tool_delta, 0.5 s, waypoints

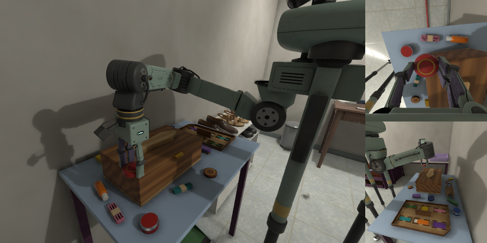R -129 292 403, -4 100 5, -71 -6 70, 55. Base. Camera 456, 1 36 93, 100 -3 0

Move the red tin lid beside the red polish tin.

R438413570505501465492
